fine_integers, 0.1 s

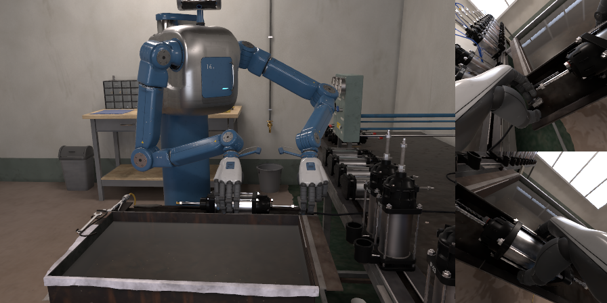R 490 -166 187, 5 -1 -100, 68 -73 5, 90, tips 22 11 177, 30 124 178, 6 122 178, -18 122 173, -39 124 155. L 676 41 182, -1 1 -100, -73 68 1, 40, tips 22 -36 177, 34 -97 178, 9 -97 178, -14 -57 94, -31 -55 85. Camera 1547 -1061 749, -75 61 -24, 63 77 -2
48966,-16591,18675,28945,11363,678,8996,2174,1143,17661,2965,12363,17848,586,12175,17794,-1752,12236,17262,-3879,12411,15521,67563,4085,18163,12493,-28793,-190,3991,2155,-3588,17666,3362,-9696,17792,861,-9723,17812,-1416,-5685,9380,-3059,-5535,8461

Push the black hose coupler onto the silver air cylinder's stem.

48988,-16745,17387,28952,11366,715,8682,2163,1209,17661,2965,12064,17848,581,12122,17792,-1757,12188,17263,-3883,12401,15522,67508,3960,17345,12502,-28812,-148,4047,2168,-3546,17673,3358,-9755,17856,859,-9747,17820,-1401,-5699,9343,-3030,-5536,8464
